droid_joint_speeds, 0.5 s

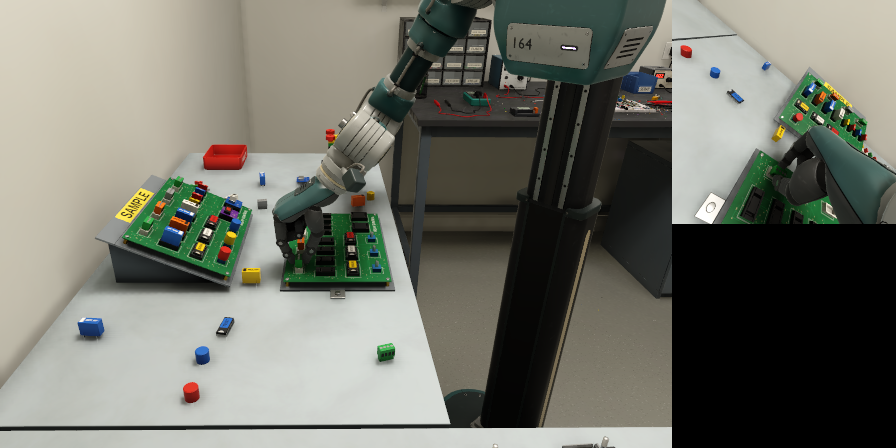R joints 8 30 -35 118 -7 -98 77, 442 -176 40, 0 0 -100, 76 -65 0, 0, tips 15 35 124, 16 56 125, 7 45 63, -10 43 56, -22 42 51. Torso joints 826. Base. Camera 876 420 456, -59 -68 -44, -76 65 1

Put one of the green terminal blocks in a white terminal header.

[-0.01, 0.01, -0.03, -0.08, -0.01, 0.08, 0.04, 1.00, 0.004, 0.027, -0.026, 0.006, -0.024, -0.029, 0.000, 0.000, -0.003, -0.002, 0.000, -0.002, 0.000, 0.000, 0.000, 0.001, 0.000, 0.000, 0.000]
